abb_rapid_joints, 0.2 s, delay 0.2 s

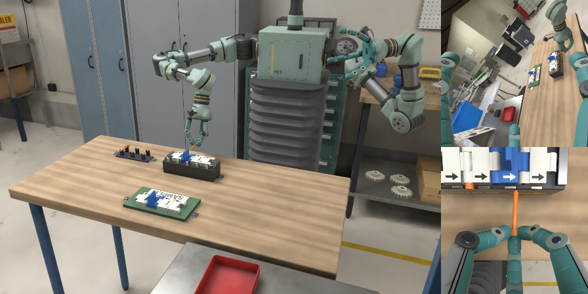R joints 76 57 -86 124 -150 96 -20, 482 -263 976, 35 -1 -93, -47 -87 -17, 3, tips 0 -13 146, 10 6 146, -3 2 144. L joints 37 43 26 136 -103 98 -137, 377 220 1320, 49 -86 -12, -83 -42 -37, 142, tips 0 82 147, 71 -41 147, -71 -41 147. Torso joints 443. Base. Camera 1649 290 1571, -84 -33 -43, -36 93 -1
T_ROB_R: MoveAbsJ [75.7,56.8,-86.0,124.0,-149.8,96.2,-19.9], vmax, fine, tool0;
T_ROB_R: g_MoveTo 2.9;
T_ROB_R: Set_thumb [0.0,-13.1,146.2];
T_ROB_R: Set_index [9.5,6.3,146.3];
T_ROB_R: Set_middle [-3.4,1.9,144.2];
T_ROB_L: MoveAbsJ [36.8,43.0,25.9,135.6,-103.2,97.8,-137.4], vmax, fine, tool0;
T_ROB_L: g_MoveTo 142.1;
T_ROB_L: Set_thumb [0.0,82.0,146.6];
T_ROB_L: Set_index [71.1,-41.0,146.5];
T_ROB_L: Set_middle [-71.1,-41.0,146.5];
Set_torso [443.3];
Set_base [0.0,0.0,0.0];

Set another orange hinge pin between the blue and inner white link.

T_ROB_R: MoveAbsJ [74.3,52.5,-86.7,123.0,-152.7,96.5,-17.1], vmax, fine, tool0;
T_ROB_R: g_MoveTo 0.0;
T_ROB_R: Set_thumb [0.0,-5.9,142.8];
T_ROB_R: Set_index [2.0,-3.2,140.4];
T_ROB_R: Set_middle [0.6,0.9,142.2];
T_ROB_L: MoveAbsJ [36.8,43.0,26.0,135.6,-103.2,97.8,-137.3], vmax, fine, tool0;
Set_base [0.1,0.0,0.0];
